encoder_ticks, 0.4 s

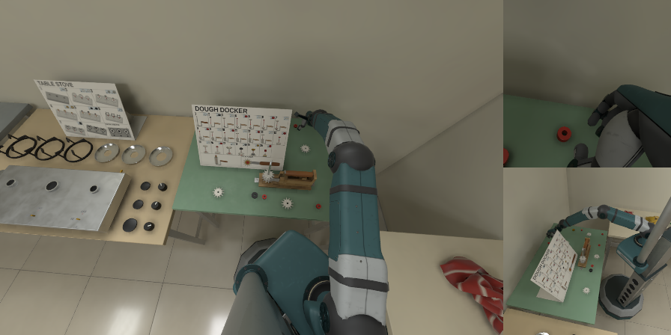R joints -42 69 55 15 30, 619 543 35, -11 30 -95, 95 32 -1, 19, tips 17 23 106, 17 71 108, 6 43 75. Torso joints 691. Base. Head 50 62. Camera -17 223 763, 30 36 -88, 76 -65 0
1571,2835,2679,2218,2385,19,17,23,106,17,71,108,6,43,75,691,0,0,2048,2612,2755

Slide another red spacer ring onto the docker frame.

1562,2847,2667,2213,2387,19,17,23,106,17,71,108,6,43,75,691,0,0,2048,2612,2754
